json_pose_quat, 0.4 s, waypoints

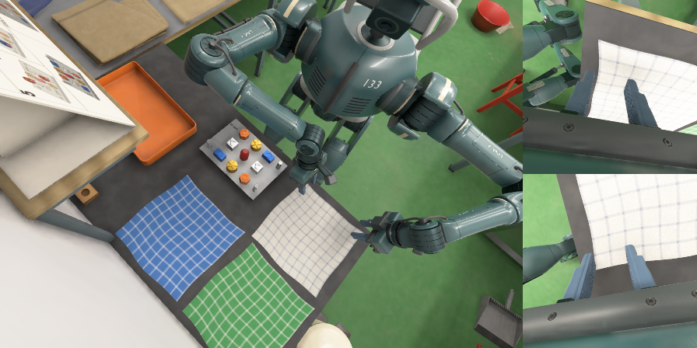R 336 79 47, 6 34 -94, 98 -18 0, 40. L 363 281 48, -5 -33 -94, 99 -17 1, 40. Base. Camera 700 -1 800, -38 -7 -92, -53 83 16
{"right": {"position": [0.336, 0.079, 0.047], "rotation": [0.112, -0.757, -0.630, -0.133], "gripper": 0.040}, "left": {"position": [0.363, 0.281, 0.048], "rotation": [0.112, 0.753, 0.635, -0.128], "gripper": 0.040}, "base": [0.000, 0.000, 0.000]}

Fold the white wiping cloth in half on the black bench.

{"right": {"position": [0.338, 0.083, 0.028], "rotation": [0.110, -0.762, -0.624, -0.134]}, "left": {"position": [0.372, 0.281, 0.030], "rotation": [0.111, 0.758, 0.629, -0.129]}}
